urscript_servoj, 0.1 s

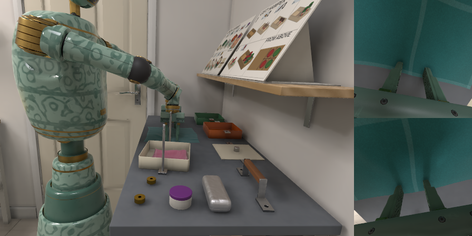R joints 79 -11 -108 57 109 -96 5, 451 55 17, 2 -19 -98, 99 12 0, 40. L joints 74 53 -99 101 95 -81 -8, 428 281 15, 0 0 -100, -99 -12 0, 40. Torso joints 394. Base. Camera 511 -920 335, -4 97 -22, 100 5 4
servoj([1.3778, -0.2001, -1.8829, 0.9968, 1.8980, -1.6677, 0.0890]) # right
rq_move(163) # right
servoj([1.2997, 0.9302, -1.7259, 1.7708, 1.6641, -1.4084, -0.1320]) # left
rq_move(162) # left
set_torso([0.394])
set_base([0.000, 0.000, 0.0000])

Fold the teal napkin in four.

servoj([1.3693, -0.2017, -1.8844, 0.9859, 1.8892, -1.6605, 0.0808]) # right
servoj([1.2915, 0.9275, -1.7263, 1.7634, 1.6563, -1.3996, -0.1374]) # left
set_base([0.000, 0.000, 0.0003])
